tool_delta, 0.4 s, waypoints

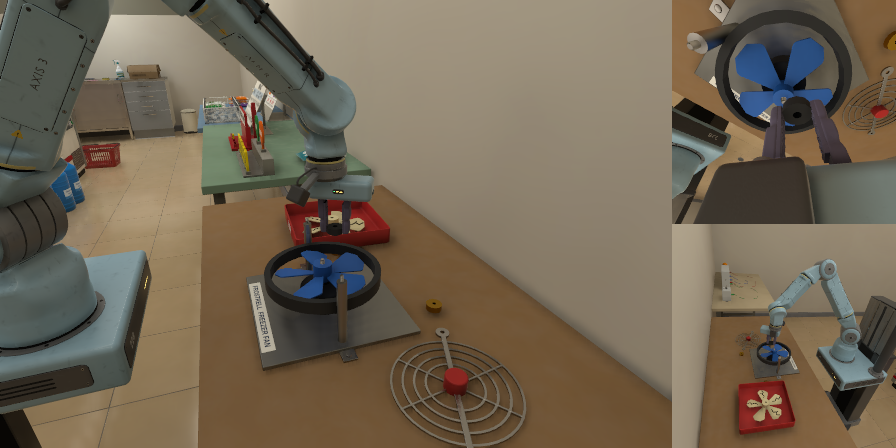R -19 275 604, 1 100 0, 98 0 -22, 27. Base. Camera 429, -1 41 91, 100 2 0

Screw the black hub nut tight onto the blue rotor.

R476482508500500491492 B500500500
